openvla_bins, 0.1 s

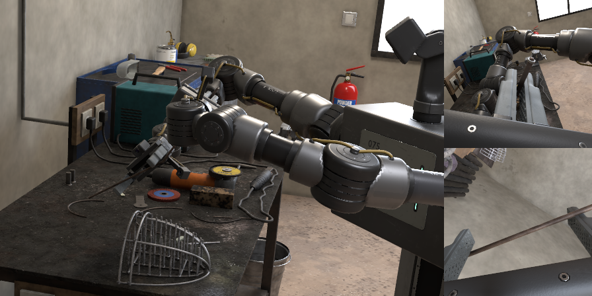R -198 64 1609, -28 39 -88, 69 -55 -46, 110. L -25 -105 1507, 20 -29 94, 84 54 -1, 6. Camera 728, 8 -96 -27

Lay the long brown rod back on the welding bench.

127 124 127 131 123 140 255 128 128 128 128 128 128 0
